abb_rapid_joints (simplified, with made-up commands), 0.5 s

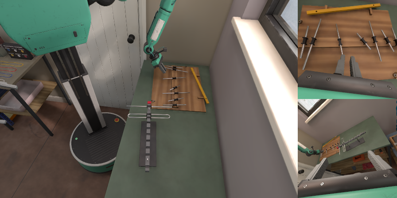R joints -16 37 23 142 -86 78 -10, 363 -234 471, 33 82 -47, 74 -53 -41, 110. L joints -6 87 -86 112 -34 -57 -20, 143 588 115, 43 39 -81, 69 -73 1, 14. Torso joints 929. Base. Camera 911 -9 908, -56 34 -76, 51 86 1
T_ROB_R: MoveAbsJ [-15.9,36.8,23.1,142.1,-85.9,78.3,-10.2], v10, fine, tool0;
T_ROB_R: g_MoveTo 110.0;
T_ROB_L: MoveAbsJ [-6.0,86.7,-86.3,112.5,-33.6,-57.1,-19.8], v10, fine, tool0;
T_ROB_L: g_MoveTo 14.4;
Set_torso [928.9];
Set_base [0.0,0.0,0.0];

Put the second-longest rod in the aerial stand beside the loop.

T_ROB_L: MoveAbsJ [-12.2,84.1,-90.1,94.4,-50.3,-51.8,0.2], v300, fine, tool0;
